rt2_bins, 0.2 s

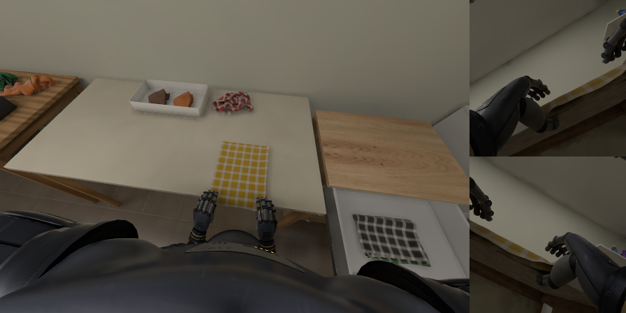R 308 -64 799, 97 23 -9, 9 1 100, 56, tips 15 12 124, 21 83 125, 4 84 125, -12 84 122, -27 86 109. L 309 120 799, 97 -22 -9, -9 2 -100, 58, tips 15 -11 124, 21 -83 125, 4 -84 125, -13 -84 122, -27 -83 111. Base. Head 8 58. Camera 118 10 1461, 52 7 -85, 14 -99 0

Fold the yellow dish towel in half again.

0 126 128 128 127 128 127 106 128 128 128 128 127 128 128 128 128 128 127 128 128 127 128 126 129 129 128 128 128 106 128 128 128 128 129 128 128 129 128 128 128 128 128 128 128 128 128 128 128 128
